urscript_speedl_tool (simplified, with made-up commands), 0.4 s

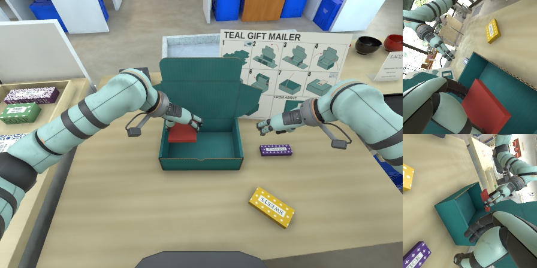R 200 426 331, 0 93 38, -100 -1 0, 30, tips 12 18 105, 18 61 105, 3 61 105. L -55 435 349, 0 97 26, -100 0 -1, 75, tips 13 5 105, 18 -83 105, 3 -83 105. Base. Head 0 45. Camera 547, 0 80 60, 100 0 0

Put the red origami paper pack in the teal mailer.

right: speedl(in_tool([0.000, 0.000, 0.000, 0.00, 0.00, 0.00]), a=5)
right: rq_move(159)
right: set_thumb([0.000, 0.000, 0.000])
right: set_index([0.000, 0.000, 0.000])
right: set_middle([0.000, 0.000, 0.000])
left: speedl(in_tool([0.011, 0.001, 0.051, 0.00, 0.00, 0.00]), a=5)
left: rq_move(64)
left: set_thumb([0.000, 0.000, 0.000])
left: set_index([0.000, 0.000, 0.000])
left: set_middle([0.000, 0.000, 0.000])
set_base([0.000, 0.000, 0.000])
set_head([0.00, 0.00])
